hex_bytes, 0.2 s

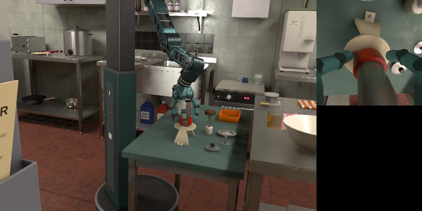R 131 385 1195, 14 98 -11, 78 -18 -61, 65, tips 0 -41 152, 35 20 152, -36 21 152. Base. Camera 1278, 1 26 96, 100 -3 0

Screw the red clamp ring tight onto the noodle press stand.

8008008007F88F32DB8E7800800800800800800800800800800800800
